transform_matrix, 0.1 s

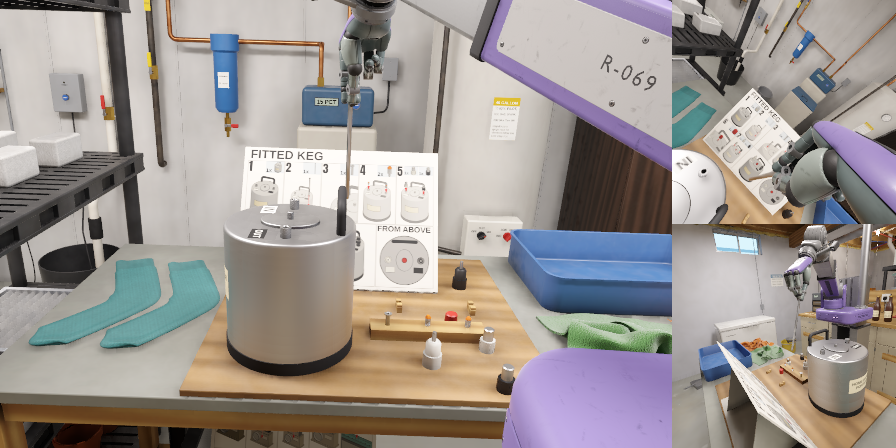R 634 368 415, 1 0 -100, 98 22 1, 0, tips 15 43 122, 24 55 121, 6 48 120, -8 29 64, -17 31 57. Base. Camera -218 324 490, 94 7 -32, 8 -100 3
matrix: -0.218 0.976 0.008 0.634 0.976 0.218 0.002 0.368 0.000 0.009 -1.000 0.415; gripper: 0.000; thumb: 0.015 0.043 0.122; index: 0.024 0.055 0.121; middle: 0.006 0.048 0.120; ring: -0.008 0.029 0.064; little: -0.017 0.031 0.057
base: 0.000 0.000 0.000

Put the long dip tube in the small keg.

matrix: -0.219 0.976 0.006 0.594 0.976 0.219 0.004 0.397 0.002 0.006 -1.000 0.450; thumb: 0.017 0.053 0.118; index: 0.022 0.049 0.119; middle: 0.006 0.046 0.119
